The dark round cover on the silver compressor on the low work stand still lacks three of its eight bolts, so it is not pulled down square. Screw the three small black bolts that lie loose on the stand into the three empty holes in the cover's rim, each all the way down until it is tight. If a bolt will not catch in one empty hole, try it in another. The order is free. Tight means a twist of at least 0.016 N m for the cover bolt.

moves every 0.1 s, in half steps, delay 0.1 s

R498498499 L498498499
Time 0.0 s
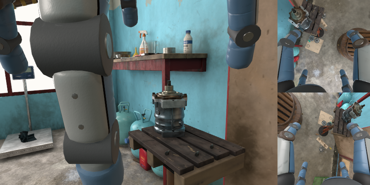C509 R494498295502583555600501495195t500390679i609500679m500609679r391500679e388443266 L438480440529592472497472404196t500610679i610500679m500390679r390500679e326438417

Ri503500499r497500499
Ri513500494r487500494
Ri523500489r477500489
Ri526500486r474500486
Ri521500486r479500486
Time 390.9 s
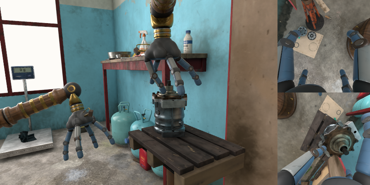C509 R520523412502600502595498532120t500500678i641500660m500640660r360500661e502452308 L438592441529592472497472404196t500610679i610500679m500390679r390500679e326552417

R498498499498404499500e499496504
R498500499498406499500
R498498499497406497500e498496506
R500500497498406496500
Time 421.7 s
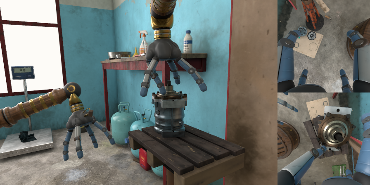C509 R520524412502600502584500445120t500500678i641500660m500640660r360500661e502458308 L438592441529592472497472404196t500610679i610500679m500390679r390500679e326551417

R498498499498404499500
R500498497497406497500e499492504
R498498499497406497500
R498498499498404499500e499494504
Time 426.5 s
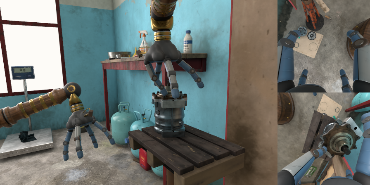C509 R520525412502600501600498501118t500503677i641500660m500640660r360500661e502458308 L438592441529591472497472404196t500610679i610500679m500390679r390500679e326551417

R500502497503596503500e497518503
R500502497503598503500
R497504497502596501500
R497504497502568501500e497510503
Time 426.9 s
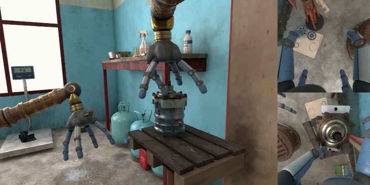C509 R520525412502600502575500434117t500503677i641500660m500640660r360500661e501462308 L438592440529592472497472404196t500610679i610500679m500390679r390500679e326552417

R497502497502528501500
R498502499500506500500
hold
hold
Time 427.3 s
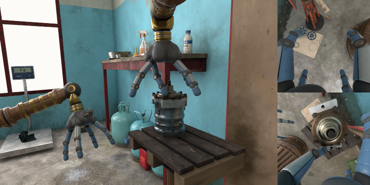C509 R520525412502600502559500420117t500504676i641500660m500640660r360500661e501462308 L438592440529592472497472404196t500610679i610500679m500390679r390500679e326552417

R498498499
R498490499
R498490499500472500500e502484504
R497492497498432499500e503476503
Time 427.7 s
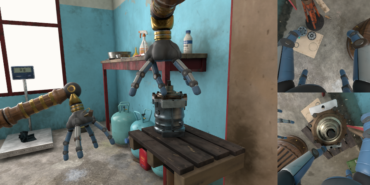C509 R520524412502600502562500421120t500500678i641500660m500640660r360500661e501462308 L438592441529592472497472404196t500610679i610500679m500390679r390500679e326552417

R498496499498410499500e502480504
R498498499498404499500
R500498497498404499500
R500498497498406499500e500490503
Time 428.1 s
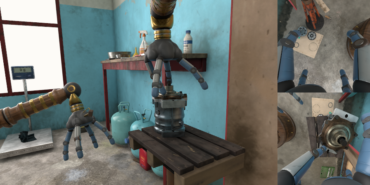C509 R520524412502600502597499478120t500500678i641500660m500640660r360500661e502458308 L438592441529591472497472404196t500610679i610500679m500390679r390500679e326552417

R498498499500406497500
R498498499500404497500e500492503
R500498497497404497500
R500498497497406497500e499492507
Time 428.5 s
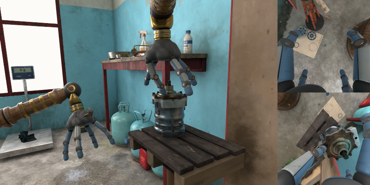C509 R520524412502600502587497549120t500500678i641500660m500640660r360500661e502456308 L438592441529591472497472404196t500610679i610500679m500390679r390500679e326551417

R498500499498406499500
R498498499498406499500e500490503
R498498499497406497500
R498496499498404496500
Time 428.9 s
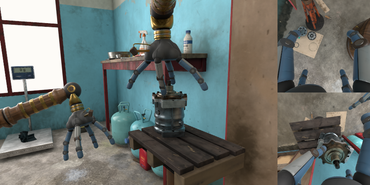C509 R520524412502600502533498595120t500500678i641500660m500640660r360500661e502454308 L438592440529592472497472404196t500610679i610500679m500390679r390500679e326551417

R500498497500404497500e501492498
R500498497498406499500
R501498498497406497500
R498500499498408499500e499498504
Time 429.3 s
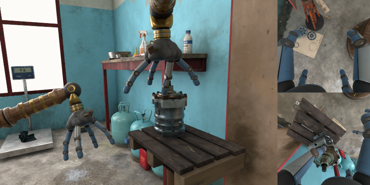C509 R520524412503600502461499592120t500500678i641500660m500640660r360500661e503452308 L438592440529592472497472404196t500610679i610500679m500390679r390500679e326552417

R498500499498408499500
R498496499500408497500
R498498499500410497500e500496503
R500498497497410497500
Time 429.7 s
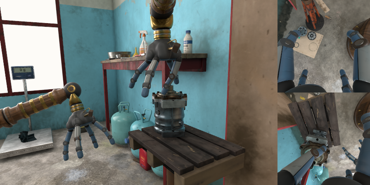C509 R520524412502600503410501544120t500500678i641500660m500640660r360500661e502452307 L438592441529591472497472404196t500610679i610500679m500390679r390500679e326551417

R500498497497410497500
R498498499498410499500e499500502
R498498499500408497500
R500498497500408497500e500496503
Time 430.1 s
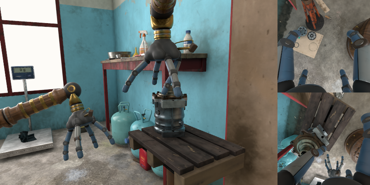C509 R520524412502600502403502476121t500500678i641500660m500640660r360500661e503451308 L438592441529591472497472404196t500610679i610500679m500390679r390500679e326552417

R500500497498414499500
R500504497498446499500
R498512499500484500500
R498508499502532501500e499504504
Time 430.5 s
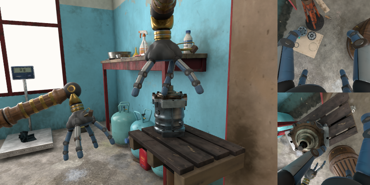C509 R520525412502600502427503431120t500500678i641500660m500640660r360500661e503450308 L438592441529591472497472404196t500610679i610500679m500390679r390500679e326551417

R498506499502572501500e499500502
R497506497502592501500
R497506497502594501500
R498506499503594503500e499510502
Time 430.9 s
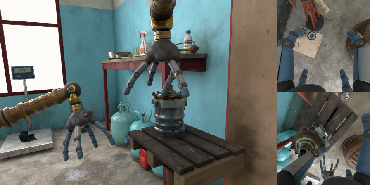C509 R520525412503600502403503477119t500502678i641500660m500640660r360500661e503450308 L438592441529591472497472404196t500610679i610500679m500390679r390500679e326552417

R497506497503594503500
R497506497502594504500
R497506497502594504500e498512506
R497506497500594503500
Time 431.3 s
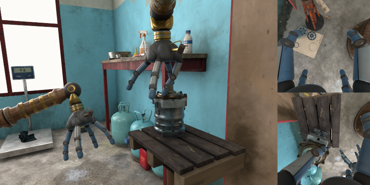C509 R520525412503600503411501546119t500502678i641500660m500640660r360500661e503452307 L438592440529591472497472404196t500610679i610500679m500390679r390500679e326552417

R497506497502592501500e498510506
R496506499503594503500
R497506500503596503500e498512506
R498506499502596504500
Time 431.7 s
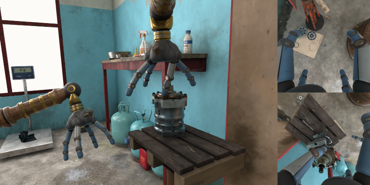C509 R520525412503600502463499593119t500502678i641500660m500640660r360500661e502453307 L438592441529592472497472404196t500610679i610500679m500390679r390500679e326551417

R498506499503596503500e499508504
R497506500503598503500
R497506500503598503500
R497506500503596503500e498514506
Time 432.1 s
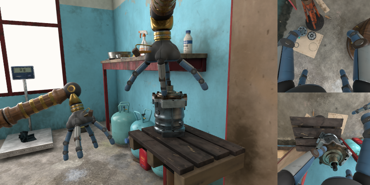C509 R520525412503600502534497594119t500502677i641500660m500640660r360500661e502454308 L438592440529592472497472404196t500610679i610500679m500390679r390500679e326552417

R498506499502594501500
R498504499502592501500e498510506
R498504499503592503500e499502504
R498504499503594503500e499498504
